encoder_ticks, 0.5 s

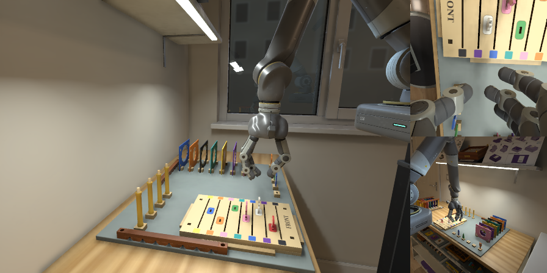R joints 27 29 25 132 -39 27 32, 450 -30 117, 1 0 -100, 97 -24 2, 16, tips 0 -21 176, 30 37 178, 0 19 178, -30 37 178. Torso joints 834. Base. Camera 652 612 361, -3 -98 -21, -100 3 1
2359,2382,2334,3552,1603,2354,2413,16,0,-21,176,30,37,178,0,19,178,-30,37,178,834,0,0,2048

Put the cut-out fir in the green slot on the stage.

2588,2352,2345,3618,1591,2323,2233,16,0,-21,176,30,37,178,0,19,178,-30,37,178,834,0,0,2048
